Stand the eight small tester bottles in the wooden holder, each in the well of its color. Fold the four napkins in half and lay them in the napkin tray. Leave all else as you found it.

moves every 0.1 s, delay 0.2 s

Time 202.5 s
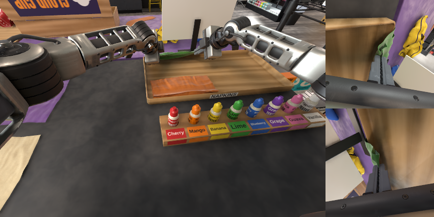C548 R538576406465567566509572431002e591542306 L494577400517567572491428569002e442533302 E492548

R501508489495500500500 L501507490495499499500
R502508489495500499500 L501506489495499499500
R502507489495500499500 L501506489494500499500
R502508489494500499500 L501506489495500500500
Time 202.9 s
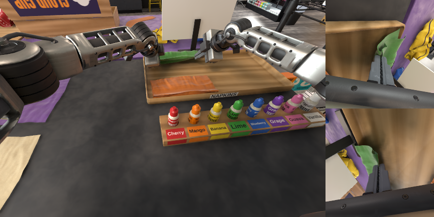C548 R538579402466572561510567426002e592542305 L494580396517572567490433574002e440532302 E492548

R502507488494500499500 L502506488495500500500
R502506487495500499500 L501505488495500500500
R502505488496500499500 L501505488495500499500
R502506489496500499500 L502505488496500499500
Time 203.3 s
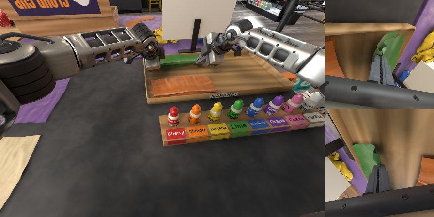C548 R539582396467577554511560421002e594542304 L495582390518577561490439579002e438532302 E492548

R501505490496501500500 L501505489496500500500
R501504491497500500500 L501503491496500500500
R501502493497500500500 L500502494
R501502495 L501502495498500500500
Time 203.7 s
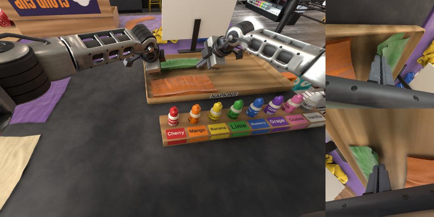C548 R540584392467580551510557418002e596542303 L495584386519580557490444582002e437532302 E492548

R501501496499500499500 L500502496
R501501497499500499500 L501501497499500500500
hold
hold
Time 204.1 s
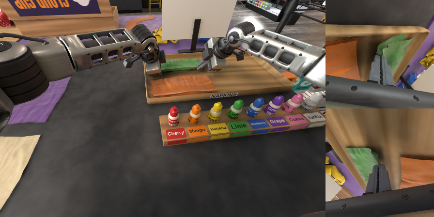C548 R540585390468581549511554417002e596542302 L495585385519581556490445583002e436532302 E492548

hold
R500500500500500500520 L500500500500500500520
hold
hold
hold
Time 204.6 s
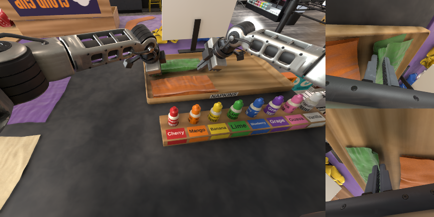C548 R540585390468581549511554417022e596542302 L495585385519581556490445583022e436532302 E492548

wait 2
R500499499 L500499499
R500497498 L500497498
R501494497 L500495496
R501492495500500500503 L501492494500500500503
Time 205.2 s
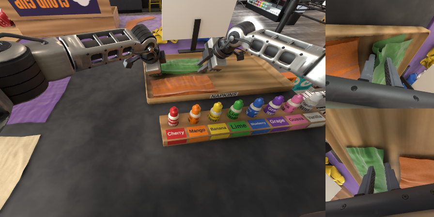C548 R540584390468581549511554417022e597541302 L495584384519581556490445583022e435532302 E492548

R501490492 L501490492
R501487490500500500504 L501487491500500500504
R501483490 L501483490499500499500
R501480490499500500504 L501480490499500500504
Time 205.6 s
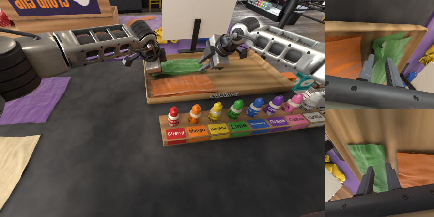C548 R541580387468581549511554417029e599540301 L496580381519581556490445583029e433529302 E492548

R502477490498500500500 L501478490498500500500
R501475491498500500504 L502475491498500500504
R501476493498500500500 L501475492498500500500
R501478493498500500500 L501478493498500500500
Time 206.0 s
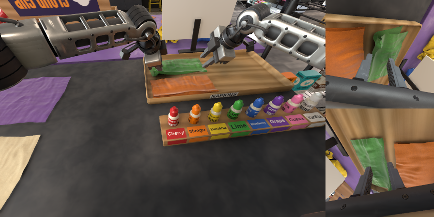C548 R541571383468582547511553416037e601536299 L496571377519582554489447584037e431524301 E492548

R501482494498500500500 L501482495498500499500
R500486496498500499503 L501486496498500499503
R500491497 L500491497
R500494498 L500494498
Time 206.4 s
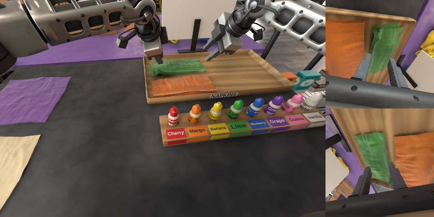C548 R541563380468583545511550414040e602533300 L497563375520583552489450586040e430520301 E492548

hold
R500499500
hold
hold
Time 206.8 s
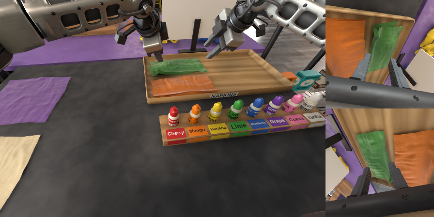C548 R541561380469584545511550414040e602532300 L497561374520583551489450586040e430519301 E492548

R500501499499500500500
R501503498498500499503
R501506497496500497500
R502508496494501495500
R502510494492502494500
R503512492491502493504
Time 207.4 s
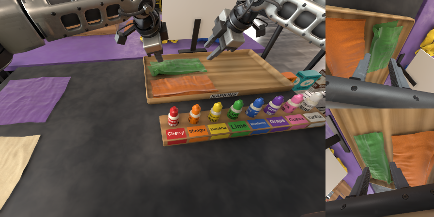C548 R542563378472587540512545411043e600532301 L497561374520583551489450586040e430519301 E492548

R503513491490501492500
R503513491490501492500
R503513491490502492500
R503512491490502492504
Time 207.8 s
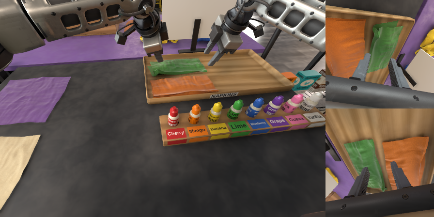C548 R543568375481594529514532406047e596531304 L497561374520583551489450586040e430519301 E492548

R503512492491502493500
R503511493492501493500
R503510493492501493500
R503509493492501494504
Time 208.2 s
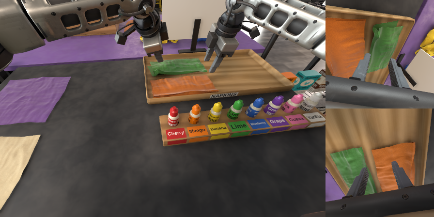C548 R544573372492598517514517403051e592531307 L497561374520583551489450586040e430519301 E492548

R502509493493501495500
R503510494493501495500
R502511496495501495500
R501512497496501497500
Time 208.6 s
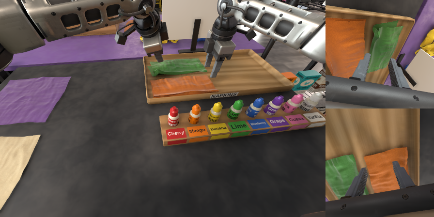C548 R545577369501600505514505401055e587531309 L497561374520583551489450586040e430519301 E492548

R501513498
R500513499
R500513500
R500512500
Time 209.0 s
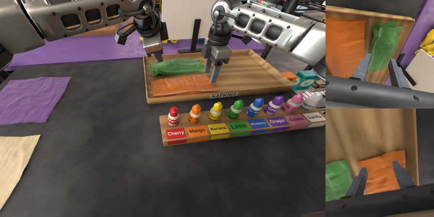C548 R546582368505600500513500401055e586533310 L497561374520583551489450586040e430519301 E492548

R500511500
R500509500
R500507500
R500506500
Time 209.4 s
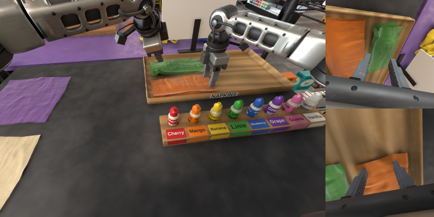C548 R546587368505600500513500401055e586535309 L497561374520583551489450586040e430519301 E492548

R500504500
R500503500
hold
R500501500500500499500
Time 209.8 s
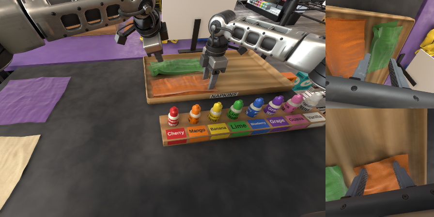C548 R546589368505600501513500401055e586536309 L497561374520583551489450586040e430519301 E492548

hold
hold
R501501500
R502501500
R505501501
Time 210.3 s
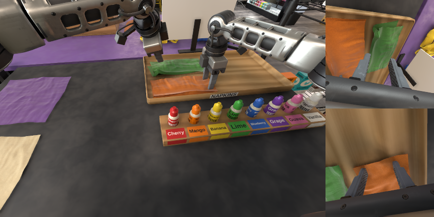C548 R546589368505600501513500401055e586536309 L497561374520583551489450586040e430519301 E492548

R507501501
R509501501500500499500
R510501501
R512501501500500498500
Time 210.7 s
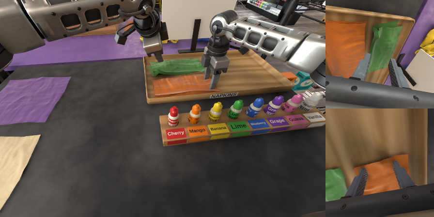C548 R548589368506600501513500401055e587535309 L497561374520583551489450586040e430519301 E492548

R514501502
R513501502
R511501502500500499500
R508501501
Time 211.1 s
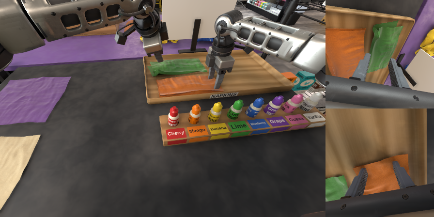C548 R554589369507600501513500401055e589535308 L497561374520583551489450586040e430519301 E492548

R505502500
R503502500500500499500
hold
hold
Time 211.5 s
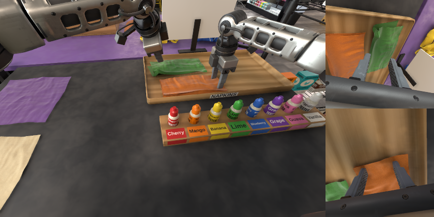C548 R556589369508600501513500401055e590535307 L497561374520583551489450586040e430519301 E492548

R502502500
R504501501
R507501501
R509502501500501499500
R512501501500501498500
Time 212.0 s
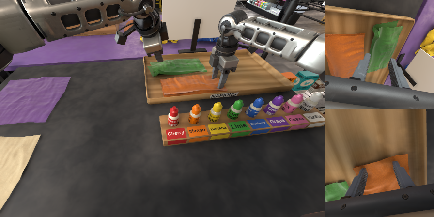C548 R557589369508600501513500401055e591535307 L497561374520583551489450586040e430519301 E492548

R515501502500500498500
R518501503500500498500
R521501503500500498500
R523501503500500497500
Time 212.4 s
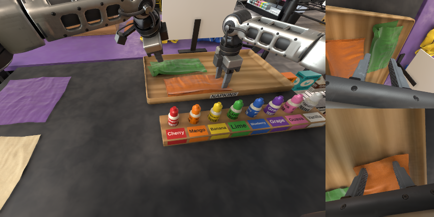C548 R562589370510599501513500401055e592535306 L497561374520583551489450586040e430519301 E492548

R525501503
R526501503500500497500
R527501503500500497500
R527501503500500497500
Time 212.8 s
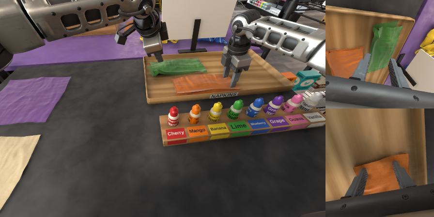C548 R571589371513599502513500401055e595534304 L497561374520583551489450586040e430519301 E492548

R527501503500500497500
R526501503
R526501503500500498500
R527501503501500497500
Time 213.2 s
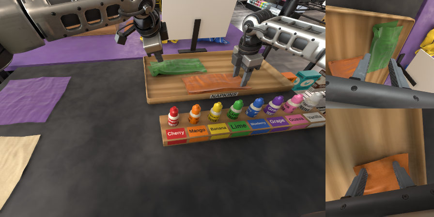C548 R582589372517599502513500401055e597534303 L497561374520583551489450586040e430519301 E492548

R527501504501500497500
R527501504500500497500
R526501503500500497500
R526501503500500497500
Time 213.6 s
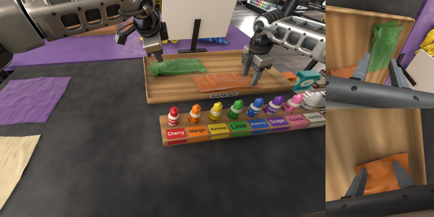C548 R593589373520598503513500401055e599533302 L497561374520583551489450586040e430519301 E492548

R526501503500501497500
R524501503
R522501503500500498500
R519501502
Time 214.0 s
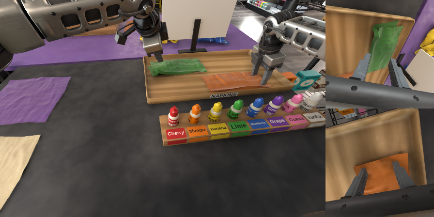C548 R604589375524597503512500401055e599533301 L497561374520583551489450586040e430519301 E492548

R516501502501500498500
R513501502
R511501501500500498500
R507501501
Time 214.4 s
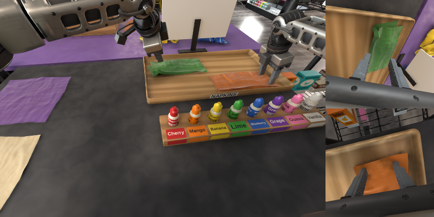C548 R611589375526596504513500401055e600533301 L497561374520583551489450586040e430519301 E492548

R504501501
R502501501
hold
hold
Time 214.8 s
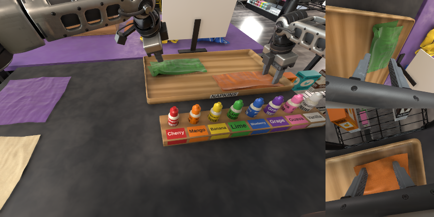C548 R614589376527596504513500401055e599533302 L497561374520583551489450586040e430519301 E492548

hold
R499498501
R498494500 L500501501499500500500
R497487500 L499503501
R496482500 L498504501499500500500
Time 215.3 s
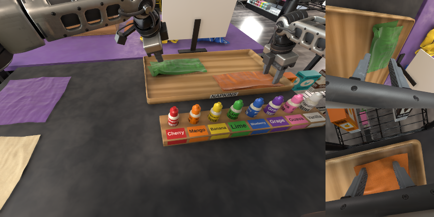C548 R614588376527596503513500401055e599533302 L497561374520584551489450586040e430519301 E492548

R494479501500499500500 L497505502498500500500
R490479502501497499500 L497505503498500500500
R484485505502492498500 L497506503497500500500
R481491508503488497500 L497507504497500500500
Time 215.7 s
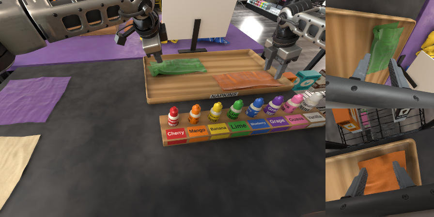C548 R612580376527596504514500401055e599529301 L496563375520585549489452587040e431520301 E492548

R479496509503487496500 L496509504497500499500
R477497510503487496500 L496511504497500499497
R476497510503486496500e498496500 L495511505496500499500
R477497510504486497503 L495511506495500500500
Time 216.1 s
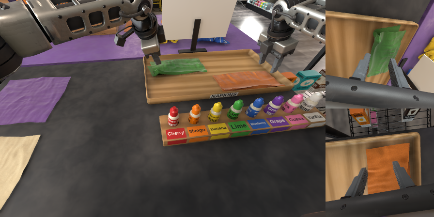C548 R604577379531594513530503405055e600528301 L494566376520587546488456589039e432523301 E492548

R477497510504486497500 L495511505496500500500
R477497510503486496500 L496511505496500500500
R476497510503486496500 L497510505496500499500
R477497510504487497500 L498510505497500499500
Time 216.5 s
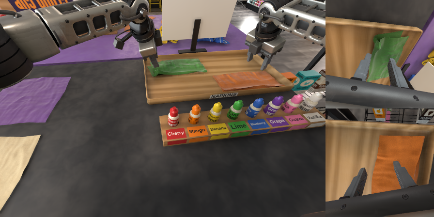C548 R594576383532592524549506413058e599528302 L492571379521589540488462592037e435525302 E492548

R476497509504487497500 L498510504498500500500
R476497509503486496500 L499509504
R477497510503486496500 L499509504
R477497510504486496500 L500509504
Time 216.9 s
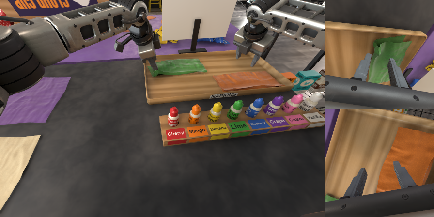C548 R584574388531588535566507425058e597527303 L491575380521591536488466593037e438528302 E492548

R476497510504486497500 L500508503
R476497510503486497500 L500508503
R476497509503487496500 L500507503
R476497509503487496500 L501507503
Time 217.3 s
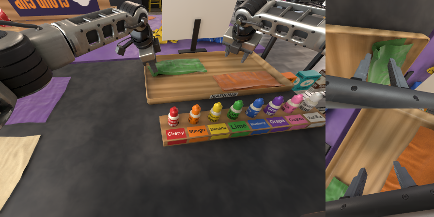C548 R574573392527585546580506441058e595527305 L491579382521591536488466593037e440530302 E492548

R478496508503488497500 L501506503
R481497508503489498500 L501506502
R482498507503490498500 L501505502
R484498506502491497500 L501505502
